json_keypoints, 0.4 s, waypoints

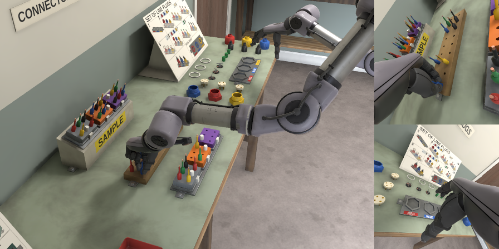R 514 -233 142, 23 0 -97, 97 -10 23, 96, tips 15 -12 123, 26 105 124, 5 106 125, -16 106 122, -40 102 103. L 522 543 43, 10 18 -98, -87 49 0, 2, tips 15 -39 124, 21 -57 125, 5 -57 125, -11 -40 64, -27 -38 57. Base. Camera -78 1185 786, 47 -68 -56, -82 -57 0
{"right": {"points": [486.4, -233.1, 258.5, 457.6, -227.3, 128.4, 570.0, -238.5, 154.8], "thumb": [15.0, -12.1, 123.1], "index": [25.9, 105.4, 124.4], "middle": [5.0, 106.3, 125.3], "ring": [-16.1, 106.2, 121.7], "little": [-39.7, 102.0, 103.2]}, "left": {"points": [509.9, 521.3, 159.8, 512.7, 548.9, 42.5, 532.2, 538.0, 42.6], "thumb": [15.0, -39.4, 123.8], "index": [21.3, -56.9, 125.3], "middle": [5.0, -56.6, 125.2], "ring": [-11.4, -40.4, 63.5], "little": [-27.1, -37.8, 57.1]}, "base": [0.0, 0.0, 0.000]}

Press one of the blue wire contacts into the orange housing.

{"right": {"points": [486.4, -233.0, 258.5, 457.6, -227.2, 128.5, 570.0, -238.3, 154.9]}, "left": {"points": [509.8, 520.9, 184.0, 513.7, 547.9, 66.7, 531.1, 538.2, 66.8], "thumb": [17.9, -64.7, 112.4], "index": [20.3, -42.6, 119.5], "middle": [5.0, -43.8, 118.6], "ring": [-11.4, -40.4, 59.3], "little": [-27.1, -37.8, 54.2]}, "base": [0.1, -0.1, 0.000]}
